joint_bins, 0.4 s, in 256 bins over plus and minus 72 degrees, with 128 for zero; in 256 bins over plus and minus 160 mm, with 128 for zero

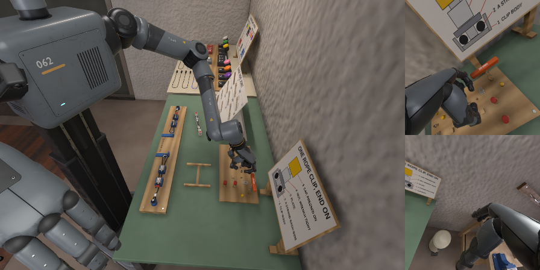R joints 26 50 7 138 54 -115 40, 477 -283 532, 0 0 -100, 100 0 0, 96, tips 17 -13 122, 29 106 123, 6 107 125, -18 107 121. L joints 43 56 -81 89 35 -51 93, 574 259 85, -18 -13 -97, -88 -42 22, 15, tips 18 -25 107, 26 -68 109, 6 -43 75, -13 -40 66. Torso joints 864. Base. Camera 671 -300 794, -34 65 -68, 88 47 2

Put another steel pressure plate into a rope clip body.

128 128 128 128 128 128 128 255 128 128 128 128 128 128 128 128 128 128 128 128 119 120 130 112 96 140 155 40 128 128 128 128 128 128 128 128 128 128 128 128 128 128 128 128
